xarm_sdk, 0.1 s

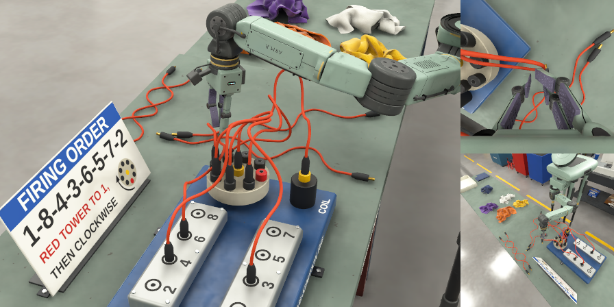R 695 352 127, 2 8 -100, 76 -65 -3, 23. Base. Camera 136 1489 911, 35 -75 -57, -90 -43 0
arm.set_servo_cartesian([695.2, 352.3, 126.8, -178.2, -4.3, 49.3])
arm.set_gripper_position(160)
base.move(0.0, 0.0, 0.0)

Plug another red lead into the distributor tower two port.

arm.set_servo_cartesian([701.3, 348.6, 128.8, -178.1, -3.8, 30.3])
arm.set_gripper_position(155)
